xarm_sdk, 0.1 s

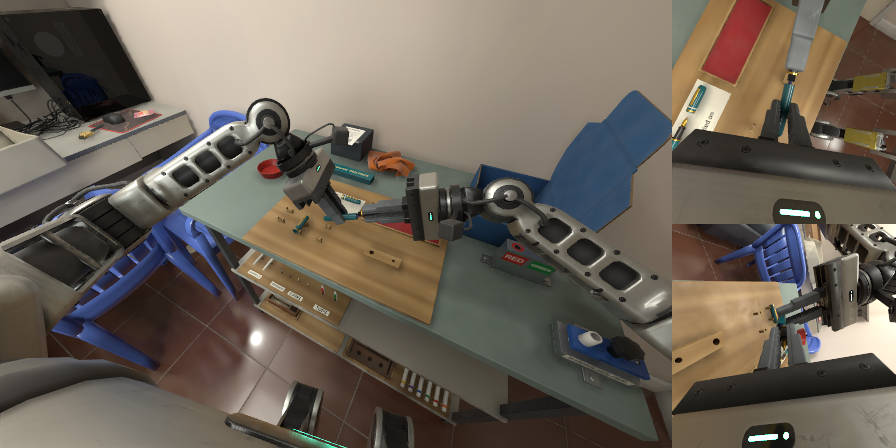R 431 32 131, 0 94 -35, 9 35 93, 10. L 431 93 112, 0 -55 -83, -100 0 1, 12. Base. Head 14 47. Camera 117 20 431, 66 17 -73, 25 -97 0
right.set_servo_cartesian([431.0, 32.4, 130.7, 110.6, -4.9, 177.9])
right.set_gripper_position(78)
left.set_servo_cartesian([430.9, 92.9, 111.9, 179.6, -33.6, -89.5])
left.set_gripper_position(95)
base.move(0.0, 0.0, 0.0)
head.move(14.4, 47.1)

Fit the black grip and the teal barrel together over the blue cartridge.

right.set_servo_cartesian([429.2, 23.7, 133.6, 110.2, -5.1, 178.1])
right.set_gripper_position(0)
left.set_servo_cartesian([429.7, 85.1, 114.9, 179.8, -35.0, -90.1])
left.set_gripper_position(0)
base.move(-0.2, 0.0, 0.0)
head.move(14.5, 47.0)
